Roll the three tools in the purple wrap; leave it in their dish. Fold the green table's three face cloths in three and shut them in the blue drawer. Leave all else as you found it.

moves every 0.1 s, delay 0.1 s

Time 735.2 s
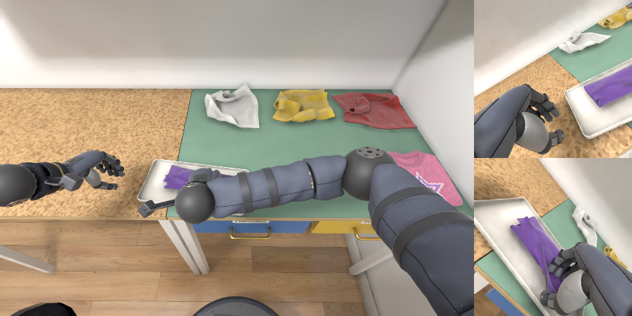C552 R479645320509599509483493598032t515523624i521571625m504570625r487571622l473573610e559588301 L422631325524596511489514402020t515471624i521435625m504435625r487435621l473434609e364553238 E505552

R496500498
hold
hold
hold
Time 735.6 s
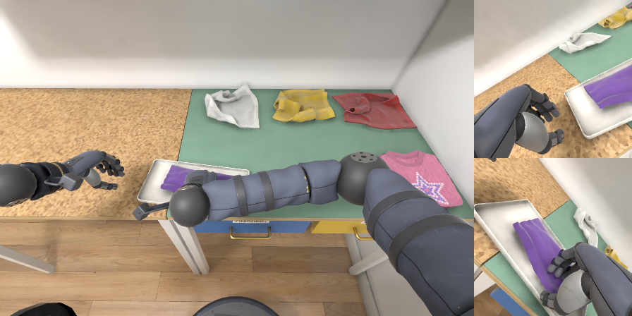C552 R477645319509599509483493598032t515523624i521571625m504570625r487571622l473573610e558590300 L422631325524596511489514402020t515471624i521435625m504435625r487435621l473434609e364553238 E505552

hold
hold
R500495500t500503500i500498500m500497500r500496500l500498500
R500490499t500505500i500490500m500490500r500495500l500491500
R500490499m500495500r500495500l500494500
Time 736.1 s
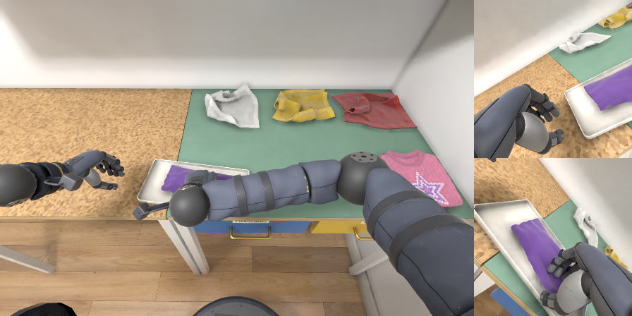C552 R477644319509599509483493598031t515524624i521570625m504570625r487570622l473572610e558590300 L422631325524596511489514402020t515471624i521435625m504435625r487435621l473434609e364553238 E505552

R500492498500501500500t500504500i500496500m500495500r500494500l500495500
R498493497500505502500t500503500i500498500m500497500l500497500
R495495496501509504500t500503500
R492497495502511504500t500504500m500499500
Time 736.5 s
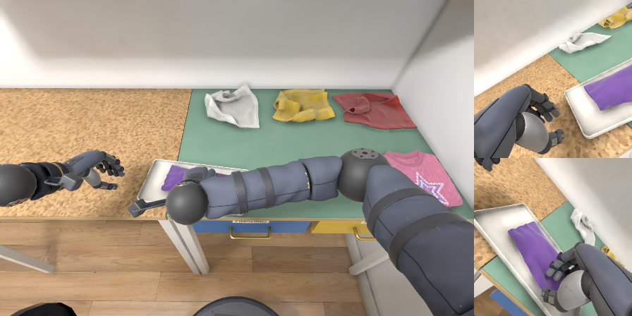C552 R477640318507599508488493599017t515529624i521562625m504561625r487562622l473564610e556589300 L422631325524596511489514402020t515471624i521435625m504435625r487435621l473434609e364553238 E505552

R488497494502511504500t500504499i500498499m500499499
R484498492501511505500t500502500i500499500m500500501
R483499491501510504500t500504499i500498500m500499500
R489499494501506502500t501511497i499495499m500497499e486508494
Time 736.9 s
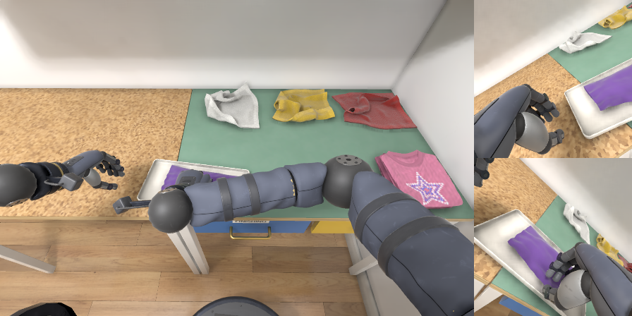C552 R472639316503599510503490599012t515533624i521560625m504560625r487561622l473563610e550591299 L422631325524596511489514402020t515471624i521435625m504435625r487435621l473434609e364553238 E505552

Rt500499501i500501501m500501500e495504497
Ri500503501
Rm500502501
R501501500t500496500i500503500m500502500r500501500l500502500
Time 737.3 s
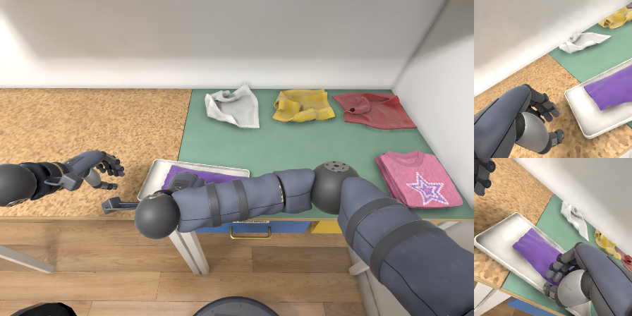C552 R469638314501599510509489599011t515534624i521560626m504561625r487561622l473563610e546593297 L422631325524596511489514402020t515471624i521435625m504435625r487435621l473434609e364553238 E505552

R501507499504500500500
R501514498507500500500r500501500
R501515498506500499500
R501513500504500499500e497499500
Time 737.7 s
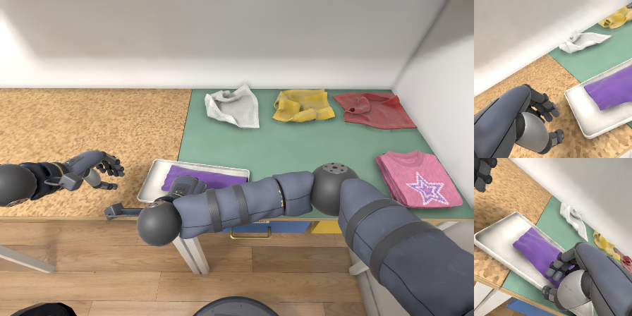C552 R469642314501599516509484598016t515532624i521562626m504562625r487562622l473565610e546594296 L422631325524596511489514402020t515471624i521435625m504435625r487435621l473434609e365553238 E505552

R501511500e498497501
R500509500e499499500
R500508500e499500500
R500507500
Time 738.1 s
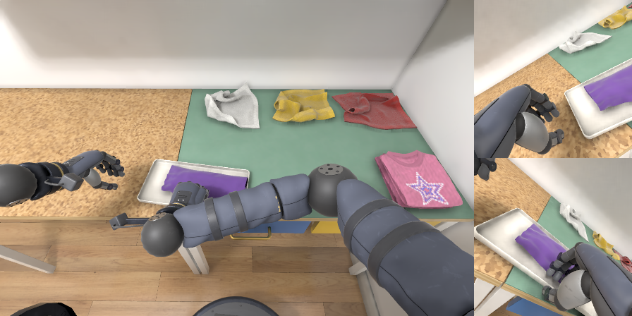C552 R469647314502598519508481598016t515531624i521563626m504563625r487563622l473565610e545594296 L422631325524596511489514402020t515471624i521435625m504435625r487435621l473434609e365553238 E505552

hold
R500501499
hold
hold
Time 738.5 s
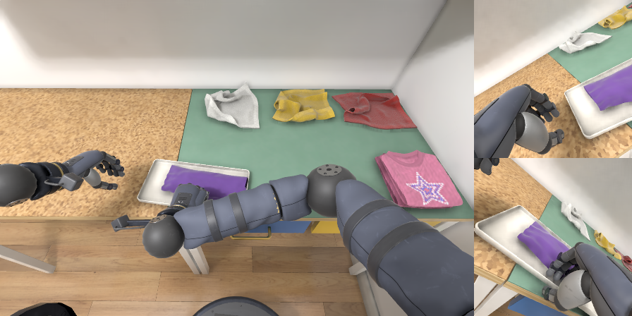C552 R469649314502598519508481598016t515531624i521563626m504563625r487563622l473565610e545594296 L422631325524596511489514402020t515471624i521435625m504435625r487435621l473434609e364553238 E505552

R500500502
R500500505
R500499506
R500499505
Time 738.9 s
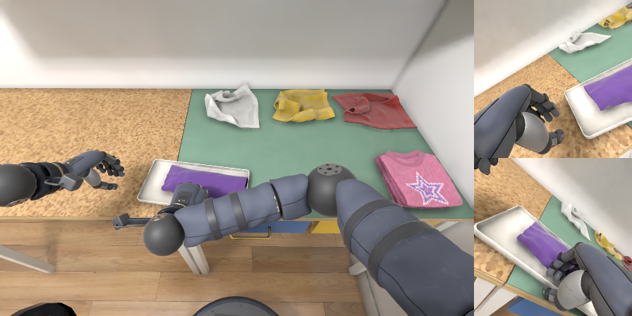C552 R469648316502598519508481598016t515531624i521563626m504563625r487563622l473565610e545594296 L422631325524596511489514402020t515471624i521435625m504435625r487435621l473434609e364553238 E505552

R500500505
R501500505
R501500506
R500500506
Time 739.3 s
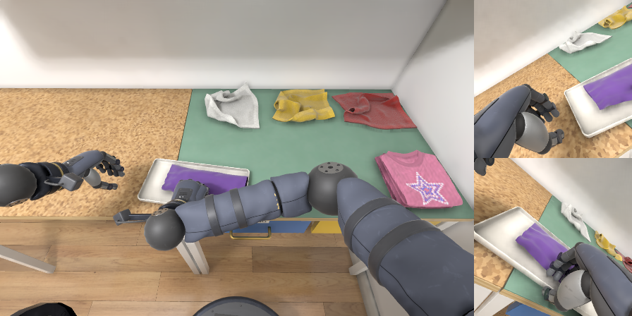C552 R469648318502598519508481598017t515530624i521563626m504563625r487563622l473565610e545593297 L422631325524596511489514402020t515471624i521435625m504435625r487435621l473434609e364553238 E505552

R500500506t500501500
R500500505
R500500506t500502500
R500500506
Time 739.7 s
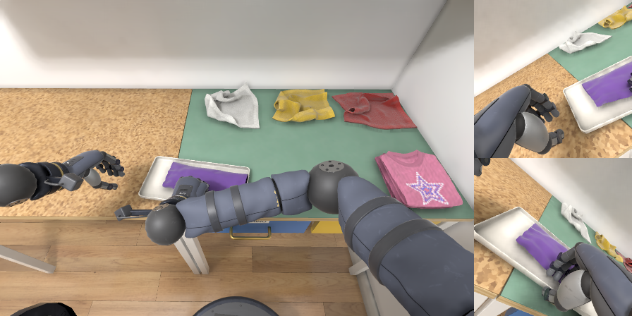C552 R469648320502598519508481598017t515530624i521563626m504563625r487563622l473565610e545593297 L422631325524596511489514402020t515471624i521435625m504435625r487435621l473434609e364553238 E505552

R501500506
R501500505e502504498
R500500505
R500500505t500502500
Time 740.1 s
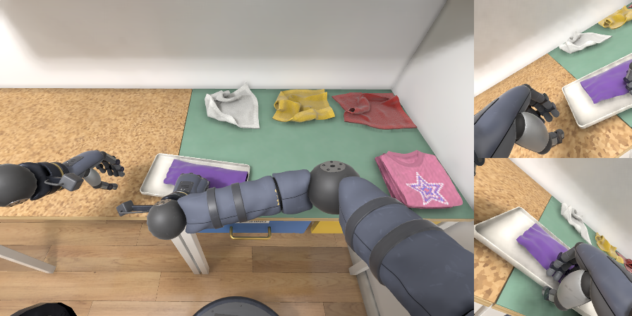C552 R469649322502598519508481598016t515531624i521563626m504563625r487563622l473565610e546593297 L422631325524596511489514402020t515471624i521435625m504435625r487435621l473434609e364553238 E505552

hold
hold
hold
Rt499501500
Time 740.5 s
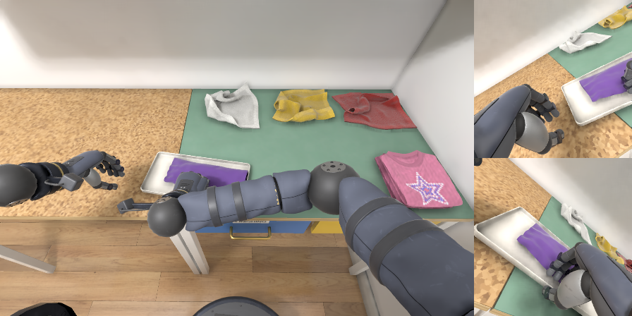C552 R469649323502598519508481598015t515532625i521563626m504563625r487563622l473565610e546593297 L422631325524596511489514402020t515471624i521435625m504435625r487435621l473434609e364553238 E505552

hold
Rt500499500
R500500502
R500500504
R500498504
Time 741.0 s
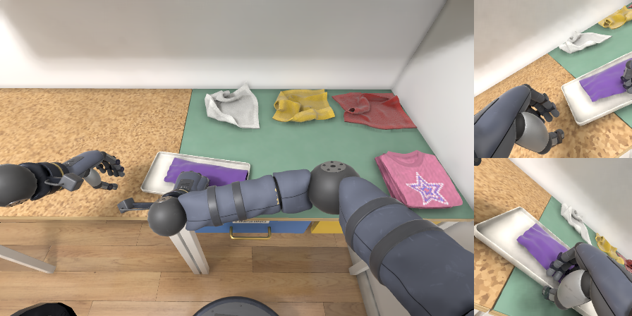C552 R469649324502598519508481598017t515531625i521563626m504563625r487563622l473565610e546593297 L422631325524596511489514402020t515471624i521435625m504435625r487435621l473434609e364553238 E505552

R500496501
R500493499
R501489498
R503486498
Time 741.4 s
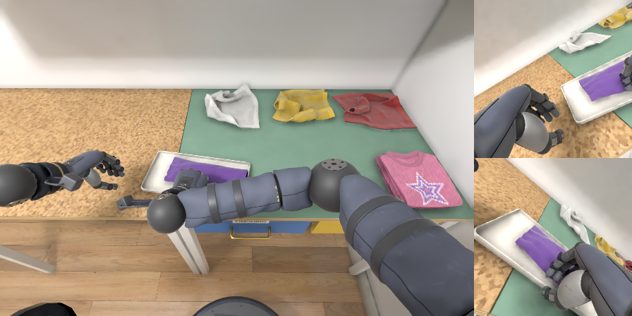C552 R469646324502598519508481598016t515531625i521563626m504563625r487563622l473565610e546591298 L422631325524596511489514402020t515471624i521435625m504435625r487435621l473434609e364553238 E505552

R506484498
R510483499
R513483498
R516487498499499501500e518498503
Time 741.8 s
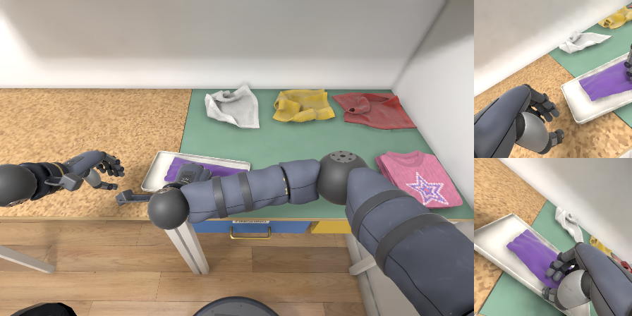C552 R473638323502598519508481598016t515531625i521563626m504563625r487563622l473565610e550588300 L422631325524596511489514402020t515471624i521435625m504435625r487435621l473434609e365553238 E505552

R517491498499497502500
R520494498498495503500e529493504
R523494499498493504500e534484506
R526495498497493504500e538482505
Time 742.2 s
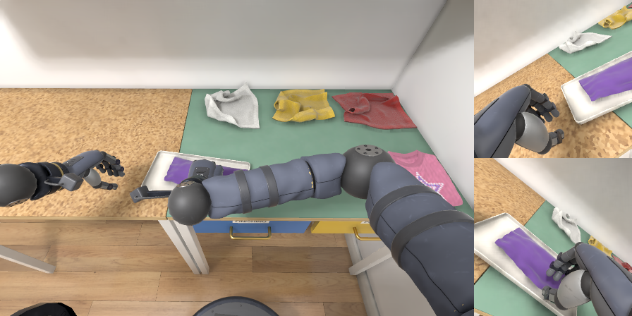C552 R481635323497599517502483599016t515531625i521563626m504563625r487563622l473565610e563585302 L422631325524596511489514402020t515471624i521435625m504435625r487435621l473434609e365553238 E505552

R529496498497493504500e542487500
R532496498497492504500e546492494
R535496498498492504500e550491490
R538496498498493504500
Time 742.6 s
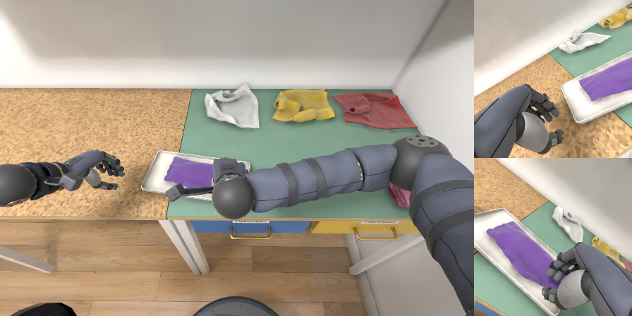C552 R495633322489599512492487599016t515531625i521563626m504563625r487563622l473565610e583580300 L422631325524596511489514402020t515471624i521435625m504435625r487435621l473434609e364553238 E505552

R541497497497493503500
R544498497497493503500
R546498497497492504500
R549499497497492504500e558490458
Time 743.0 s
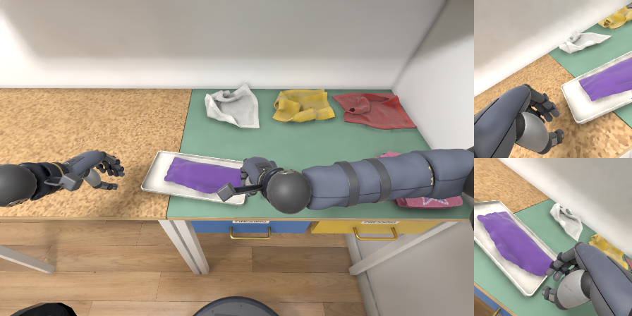C552 R511632321484598507483490598016t515531625i521563626m504563625r487563622l473565610e601576294 L422631325524596511489514402020t515471624i521435625m504435625r487435621l473434609e365553238 E505552

R551499498498493504500
R538499498499495503500
R517499499499498502500
hold
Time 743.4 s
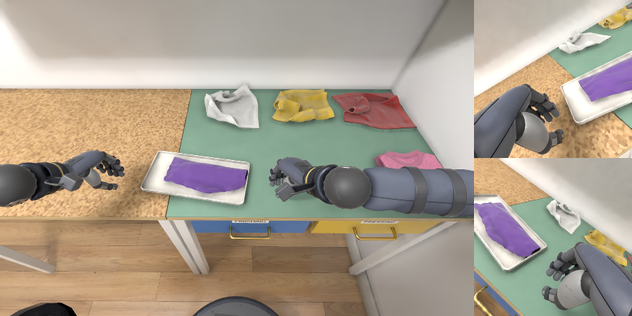C552 R528632320478597503474491596016t515531625i521563626m504563625r487563622l473565610e622571276 L422631325524596511489514402020t515471624i521435625m504435625r487435621l473434609e364553238 E505552

hold
hold
hold
hold
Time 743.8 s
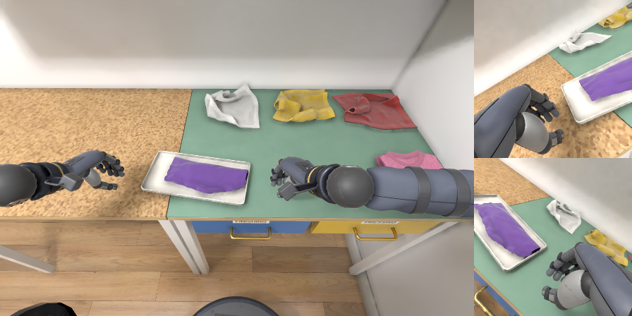C552 R529632320478597503474491596016t515531625i521563626m504563625r487563622l473565610e623570275 L422631325524596511489514402020t515471624i521435625m504435625r487435621l473434609e364553238 E505552

R501501500
hold
hold
hold
L513499514498501502500t500505500i500495500m500495500r500495500l500494500
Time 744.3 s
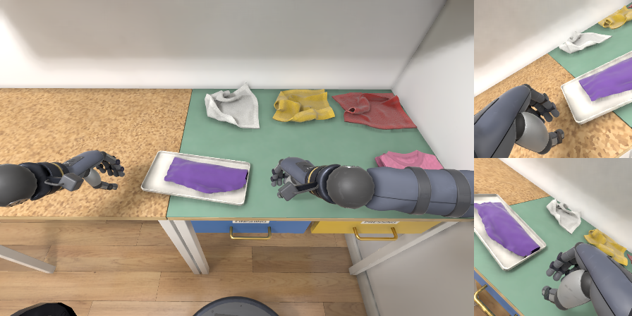C552 R529632320478597503475491596016t515531625i521563626m504563625r487563622l473565610e623570275 L422631325524596511489514402020t515471624i521435625m504435625r487435621l473434609e364553238 E505552

L525499527496502504500t500513500i500487500m500486500r500486500l500487500
L531500531496502505500t500519500i500481500m500485500r500486501l500484500
L531500529496501505500i500486500m500486500r500487500
L531499523496501505500r500492500l500494500
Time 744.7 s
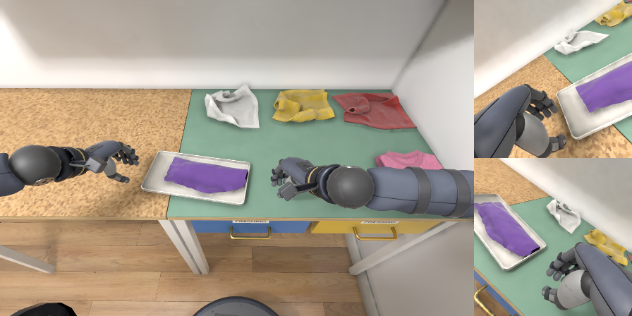C553 R529632320478597503475491596016t515531625i521563626m504563625r487563622l473565610e623570275 L432631335519598505486508401051t515486624i521420625m504421625r487421622l473419610e367562254 E505552

L532499517497502504500l500496500
L534501513498501504500e517513537
L536502512499500504500
L538503510499500504500
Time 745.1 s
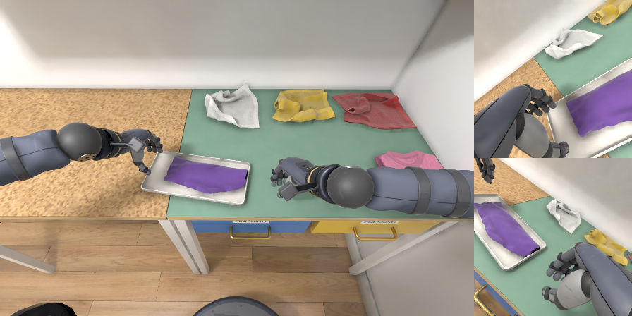C552 R529632320478597503475491596016t515531625i521563626m504563625r487563622l473565610e623570275 L446631343513599501484503401060t515491624i521416625m504416625r487415622l472413610e375569271 E505552

L538505508499500504500
L534506507499500503500
L530507506499501503500
L523509504499501503500
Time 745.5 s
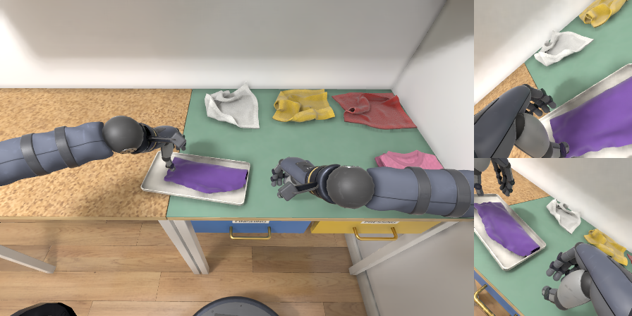C552 R529632320478597503475491596016t515531625i521563626m504563625r487563622l473565610e623570275 L460633346508600499484500401060t515491624i521416625m504416625r487415622l473413610e382574282 E505552

L515511503
L509514501e510505508
L506515500
L503510501
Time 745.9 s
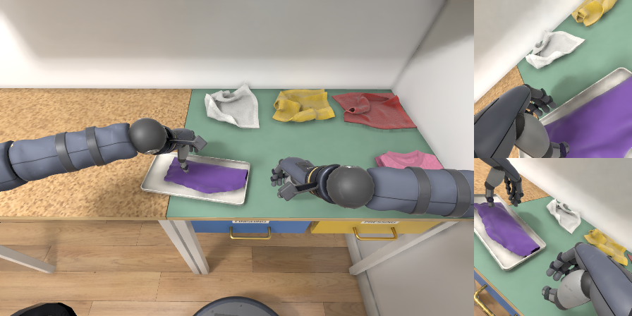C552 R529632320478597503475491596016t515531625i521563626m504563625r487563622l473565610e623570275 L467638347505600497483498401060t515491624i521416625m504416625r487415622l473413610e389578288 E505552

hold
hold
hold
L500502497
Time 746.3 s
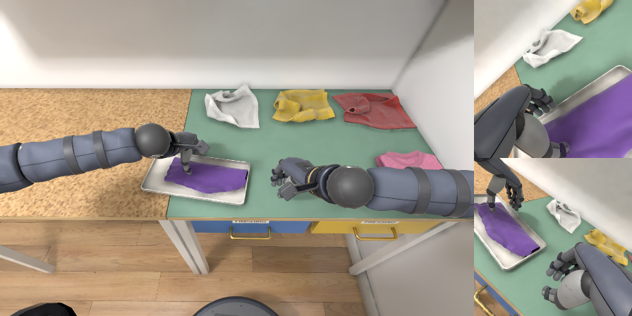C552 R529632320478597503475491596016t515531625i521563626m504563625r487563622l473565610e623570275 L468641348505600498483499401060t515491624i521416625m504416625r487415622l473413610e390579288 E505552

L499504495
L499506496
L499506498
L500506500
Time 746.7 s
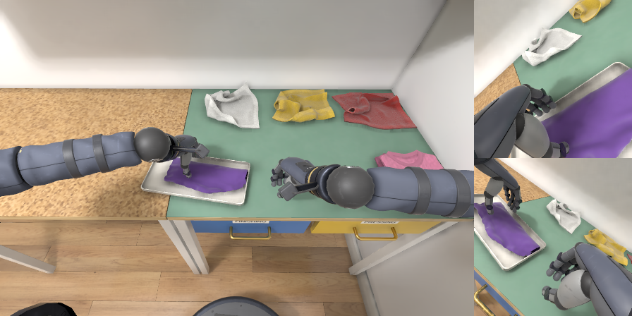C552 R529632320478597503475491596016t515531625i521563626m504563625r487563622l473565610e623570275 L468643346506600498483499401060t515491624i521416625m504416625r487415622l473413610e389580288 E505552

L500506500
L500507500
L500507500
hold
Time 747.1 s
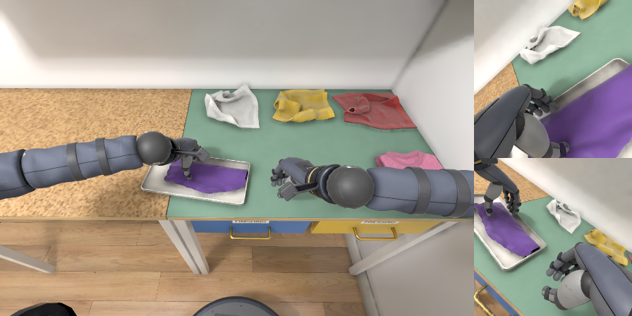C552 R529632320478597503475491596016t515531625i521563626m504563625r487563622l473565610e623570275 L468646346505600498483499401060t515491624i521416625m504416625r487415622l473413610e390581287 E505552

L500501500
hold
Lt501499500
hold
L500502500
L500504500
L500504500
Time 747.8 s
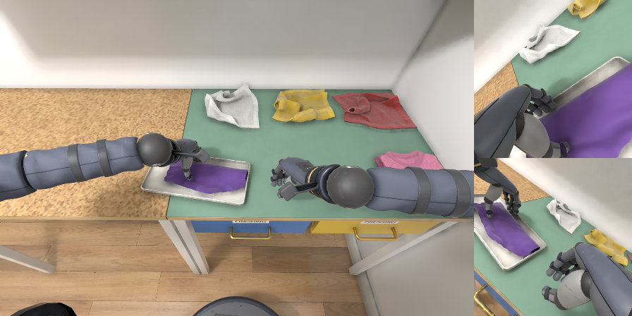C552 R529632320478597503475491596016t515531625i521563626m504563625r487563622l473565610e623570275 L468647346505600498483499401060t515491624i521416625m504416625r487415622l473413610e390582287 E505552

L500504500
hold
hold
Lt500499500
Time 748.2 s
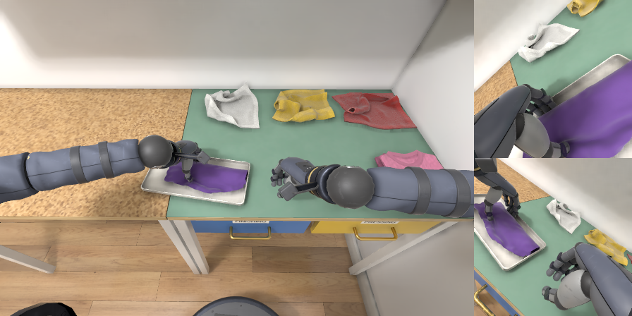C552 R529632320478597503475491596016t515531625i521563626m504563625r487563622l473565610e623570275 L468648346505600498483499401060t515491624i521416625m504416625r487415622l473413610e390582287 E505552

hold
L500501500500500501500t500498501
L501501500502500502500
L501501500503500503500t499499500
L501502499502500502500
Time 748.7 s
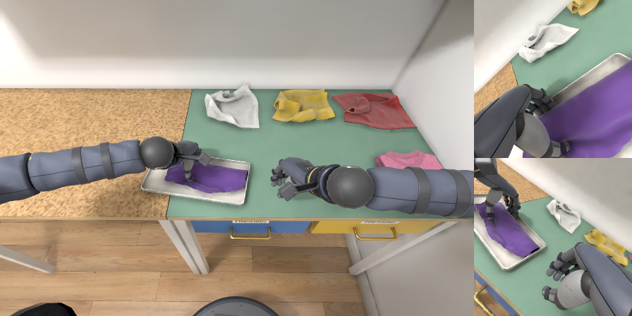C552 R529632320478597503475491596016t515531625i521563626m504563625r487563622l473565610e623570275 L468648346503600500483500401060t515490625i521416625m504416625r487415622l473413610e391583288 E505552

hold
hold
hold
Lt500496500i500504500m500504500r500504500l500503500
Lt500488500i500512500m500512500r500512500l500510500
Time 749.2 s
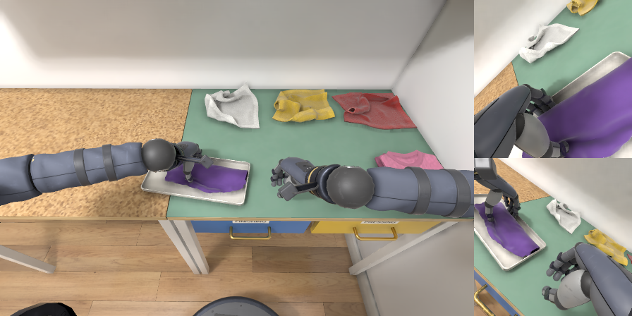C552 R529632320478597503475491596016t515531625i521563626m504563625r487563622l473565610e623570275 L468649346502600501483501401058t515490624i521417625m504416625r487416622l473414610e391583288 E505552

Li500512500m500512500r500512500l500510499
Lt501500500i500508500m500508500r500507500l500505499
Lt501486498i500504499m501502498r500503499
Lt501472496i500509498m501504498
